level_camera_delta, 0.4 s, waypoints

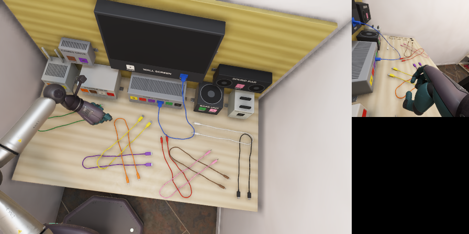R -209 1008 348, 28 92 28, 76 -3 -65, 13, tips 17 27 107, 18 66 107, 6 44 74, -10 40 66, -22 39 60. Base. Camera 1158, 10 94 32, 99 -11 0

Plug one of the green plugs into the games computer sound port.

R429568516494541512490t501506499i501494499m500500499r500500499l500500500 B500499500
